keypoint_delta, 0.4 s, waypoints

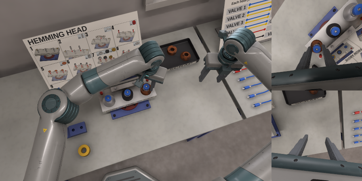R 323 775 373, 0 100 0, 100 0 -3, 66. L 52 812 353, 0 100 0, -95 0 32, 38. Base. Camera 959, 0 93 38, 100 0 0

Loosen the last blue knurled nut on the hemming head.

R500500500 L500501500513499491486499508 B500500500
